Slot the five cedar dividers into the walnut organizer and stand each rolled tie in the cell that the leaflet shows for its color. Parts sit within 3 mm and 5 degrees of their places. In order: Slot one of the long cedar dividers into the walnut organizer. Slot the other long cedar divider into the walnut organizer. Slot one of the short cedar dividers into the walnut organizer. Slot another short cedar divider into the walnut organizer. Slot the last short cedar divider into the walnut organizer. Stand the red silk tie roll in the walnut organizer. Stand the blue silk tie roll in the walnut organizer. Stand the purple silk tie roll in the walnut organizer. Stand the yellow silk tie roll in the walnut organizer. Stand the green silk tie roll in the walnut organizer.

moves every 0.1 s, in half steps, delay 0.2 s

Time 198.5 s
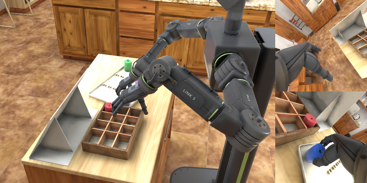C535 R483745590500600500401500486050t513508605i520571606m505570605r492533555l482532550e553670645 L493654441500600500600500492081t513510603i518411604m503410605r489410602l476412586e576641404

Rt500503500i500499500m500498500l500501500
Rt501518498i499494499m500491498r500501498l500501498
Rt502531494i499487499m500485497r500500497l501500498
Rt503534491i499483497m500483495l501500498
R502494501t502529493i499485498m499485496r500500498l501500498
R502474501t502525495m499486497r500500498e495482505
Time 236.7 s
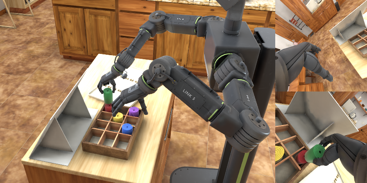C535 R460722560501600501400501494044t513511605i520567606m505567605r491535549l482534544e525650619 L493654441500600500600500492081t513510603i518411604m503410605r489410602l476412586e576641404

R478504361498490500500e469524378
R482518387499492502500e481526392
R487530417500494502500
R492536450
R496532476t500507499i500497500
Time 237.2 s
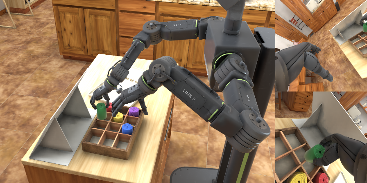C535 R455725532501600500401501487043t513511605i520567605m505567605r491536548l482534544e519654595 L493654440500600500600500492081t513510603i518411604m503410605r489410602l476412586e576641404

R499522494t500506499
R500510502m499497500
hold
hold
hold
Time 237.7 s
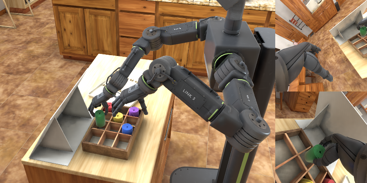C535 R454729529500600501401500487044t513511604i520567605m505567605r491536548l482534544e519658590 L493654441500600500600500492081t513510603i518411604m503410605r489410602l476412586e576641404

hold
hold
R503498505
hold
hold
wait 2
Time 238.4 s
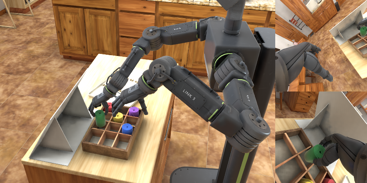C535 R454729530500600501401500487044t513510604i520567605m505567605r491536548l482534544e519658591 L493654441500600500600500492081t513510603i518411604m503410605r489410602l476412586e576641404

R502518501
R505540503
R505560503
R504564501
R502556501
R502540501
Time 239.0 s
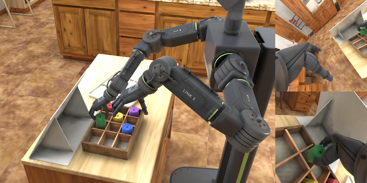C535 R454738530500600501401500487044t513510604i520567605m505567605r491536548l482534544e520663588 L493654441500600500600500492081t513510603i518411604m503410605r489410602l476412586e576641404

R502522501
Rt499506500m501497499r500500501
hold
hold
hold
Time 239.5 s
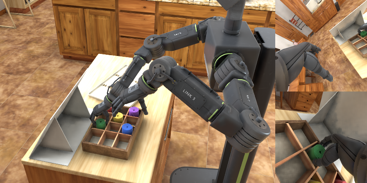C535 R454743530500600501401500487044t512510604i520567605m505567605r492536549l482534544e521667586 L493654441500600500600500492081t513510603i518411604m503410605r489410602l476412586e576641404

Rt500504500i500499500m500498500
Rt501500500i499500500m499500500
Rt500499500i500501500m500501500
Rt500498500i500502500m500502500
Rt500498500i500503500m500502500
Rt500497500i500503500m500503500
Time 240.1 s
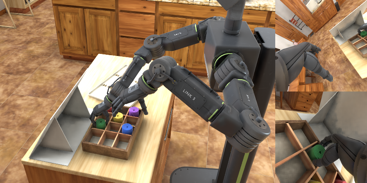C535 R454743530500600501401500487048t512508605i520568605m505568605r492536549l482534544e521667586 L493654441500600500600500492081t513510603i518411604m503410605r489410602l476412586e576641404

Rt500493500i500508500m500508500r500500502l500500501
hold
Rt501496500i500505500r500498504l501498503
Rm500502500l501498503
R502488501r500499503
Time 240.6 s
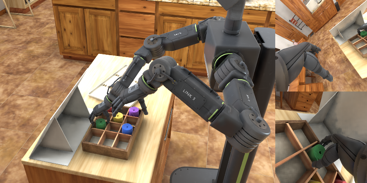C535 R454743530500600501401500487063t512501605i520577605m505577605r492535552l482534546e521667586 L493654441500600500600500492081t513510603i518411604m503410605r489410602l476412586e576641404

R502470501e494478508
R505444505r500500502l500500501e489462521
R509420512l500500501e485446534
R521408526l500500501
R536406547l500500501
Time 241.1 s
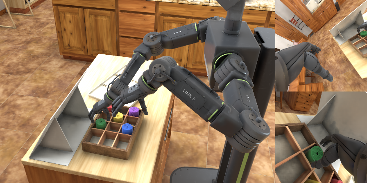C535 R455736530500600501401500487064t513501605i520577605m505577605r492534555l482532549e520662590 L493654441500600500600500492081t513510603i518411604m503410605r489410602l476412586e576641404

R548414565
R557424575l500501501
R556436573
R550448564e523458579
R541460550e520468559
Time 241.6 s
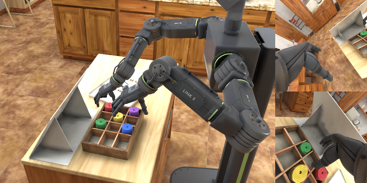C535 R463719542499600500401499487064t513501605i520577605m505577605r492534556l482533550e521650609 L493654441500600500600500492081t513510603i518411604m503410605r489410602l476412586e576641404

R529472536e516478541
R520482524e510486524
Re505494511
hold
hold
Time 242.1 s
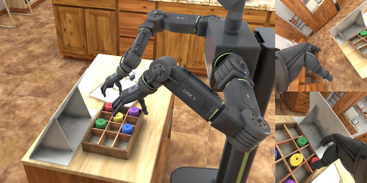C535 R469713549500600501401500487064t513501605i520577605m505577605r492534556l482533550e524645618 L493654441500600500600500492081t513510603i518411604m503410605r489410602l476412586e576641404

R503498503
hold
hold
hold
hold
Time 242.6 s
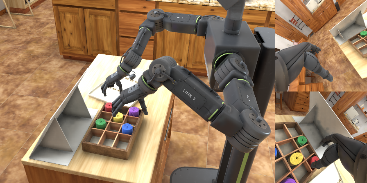C535 R469713549500600501401500487064t513501605i520577605m505577605r492534556l482533550e524645618 L493654441500600500600500492081t513510603i518411604m503410605r489410602l476412586e576641404

hold
hold
hold
hold
hold
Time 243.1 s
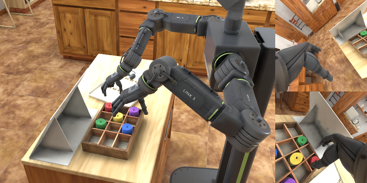C535 R469713550500600501401500487064t513501605i520577605m505577605r492534556l482533550e524645618 L493654441500600500600500492081t513510603i518411604m503410605r489410602l476412586e576641404

done
